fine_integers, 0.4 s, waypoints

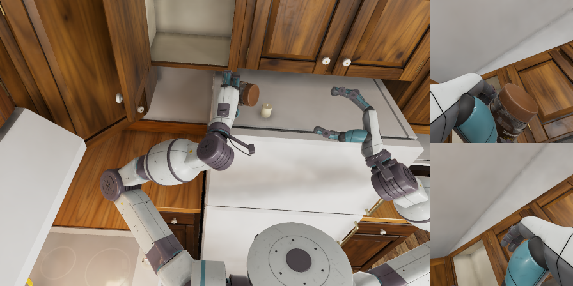R 428 -123 870, 50 86 -6, 67 -34 66, 100, tips 22 -2 153, 30 119 154, 6 118 154. L 569 138 808, 92 -20 -35, -37 -10 -92, 67, tips 23 -15 154, 30 -101 155, 6 -104 154. Camera -206 219 1387, 68 -3 -73, 3 -100 7
42837,-12319,87018,-13600,-16522,-19859,9993,2153,-189,15300,2971,11858,15415,587,11831,15443,56873,13813,80769,-15001,15564,-12519,6694,2292,-1514,15351,3007,-10114,15454,585,-10383,15435

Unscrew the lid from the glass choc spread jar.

42710,-12335,87008,-13632,-16440,-19838,10071,2163,-213,15297,2975,11973,15465,588,11818,15441,52180,3893,84555,-13819,16369,-10618,5220,2601,-5438,14540,2985,-7764,15067,589,-8945,15141
